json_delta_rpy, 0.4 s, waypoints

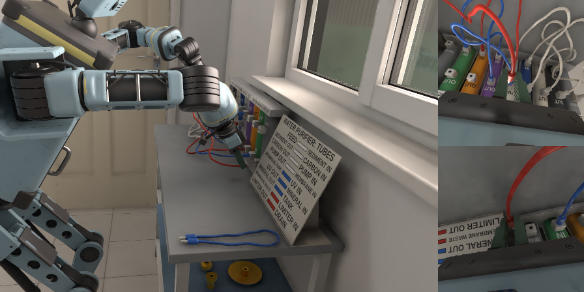R 613 7 58, 48 -1 -88, 1 100 0, 13. L 548 293 214, 50 -1 -86, 1 100 -1, 13. Base. Camera 270 -1049 524, 22 91 -35, 97 -21 8

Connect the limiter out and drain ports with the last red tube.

{"right": {"position": {"x": 3.7, "y": 21.6, "z": -2.9}, "rotation": {"roll": 0.1, "pitch": -1.1, "yaw": 1.0}, "grip": 0.00}, "left": {"position": {"x": -0.1, "y": 0.0, "z": 0.1}, "grip": 0.00}, "base": {"forward": 0.0, "left": -0.1, "turn_left": 0.0}}
